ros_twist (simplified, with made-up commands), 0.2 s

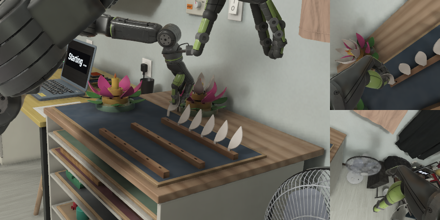R 422 -379 386, 0 -1 -100, 100 0 0, 96, tips 15 -12 123, 21 106 124, 4 106 125, -13 107 122, -28 104 102. L 488 361 85, -32 -14 -94, -85 -38 35, 0, tips 15 -40 124, 23 -53 125, 6 -51 125, -10 -40 61, -20 -39 55. Base. Camera 199 -1031 493, 17 94 -29, 99 -17 4

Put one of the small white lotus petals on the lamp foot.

right_twist: {linear: {x: 0.000, y: 0.000, z: 0.000}, angular: {x: 0.00, y: 0.00, z: 0.00}}
right_gripper: {position: 0.096}
right_thumb: {thumb_x: 0.000, thumb_y: 0.000, thumb_z: 0.000}
right_index: {index_x: 0.000, index_y: 0.000, index_z: 0.000}
right_middle: {middle_x: 0.000, middle_y: 0.000, middle_z: 0.000}
right_ring: {ring_x: 0.000, ring_y: 0.000, ring_z: 0.000}
right_little: {little_x: 0.000, little_y: 0.000, little_z: 0.000}
left_twist: {linear: {x: -0.020, y: 0.013, z: 0.155}, angular: {x: 0.01, y: -0.04, z: -0.25}}
left_gripper: {position: 0.000}
left_thumb: {thumb_x: 0.000, thumb_y: 0.000, thumb_z: 0.000}
left_index: {index_x: 0.000, index_y: 0.000, index_z: 0.000}
left_middle: {middle_x: 0.000, middle_y: 0.000, middle_z: 0.000}
left_ring: {ring_x: 0.000, ring_y: 0.000, ring_z: -0.007}
left_little: {little_x: -0.003, little_y: 0.000, little_z: -0.007}
cmd_vel: {linear: {x: 0.000, y: 0.000}, angular: {z: 0.00}}
